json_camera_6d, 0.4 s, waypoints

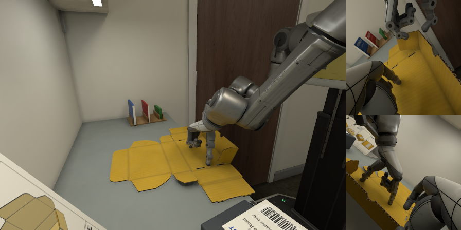R 157 45 719, -34 93 12, -80 -22 -55, 20, tips 16 26 122, 17 76 123, 7 47 80, -11 44 71. L 96 135 617, -6 95 30, 43 29 -85, 72, tips 9 9 133, 17 -112 134, 7 -47 80, -11 -44 71. Base. Camera 343, -2 -95 -32
{"right": {"position": [0.157, 0.045, 0.719], "rotation": [0.492, 0.284, -0.823, -0.803, -0.218, -0.555], "gripper": 0.020, "thumb": [0.016, 0.026, 0.122], "index": [0.017, 0.076, 0.123], "middle": [0.007, 0.047, 0.080], "ring": [-0.011, 0.044, 0.071]}, "left": {"position": [0.096, 0.135, 0.617], "rotation": [0.902, -0.071, 0.426, 0.427, 0.295, -0.855], "gripper": 0.072, "thumb": [0.009, 0.009, 0.133], "index": [0.017, -0.112, 0.134], "middle": [0.007, -0.047, 0.080], "ring": [-0.011, -0.044, 0.071]}, "base": [0.000, 0.000, 0.000]}

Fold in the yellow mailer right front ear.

{"right": {"position": [0.126, 0.059, 0.715], "rotation": [0.484, 0.283, -0.828, -0.807, -0.220, -0.548], "gripper": 0.020, "thumb": [0.015, 0.026, 0.122], "index": [0.017, 0.076, 0.123], "middle": [0.007, 0.047, 0.080], "ring": [-0.011, 0.044, 0.071]}, "left": {"position": [0.097, 0.148, 0.618], "rotation": [0.899, -0.080, 0.430, 0.433, 0.292, -0.853], "gripper": 0.057, "thumb": [0.010, 0.006, 0.133], "index": [0.018, -0.097, 0.138], "middle": [0.006, -0.047, 0.080], "ring": [-0.011, -0.044, 0.071]}, "base": [0.000, 0.000, 0.000]}
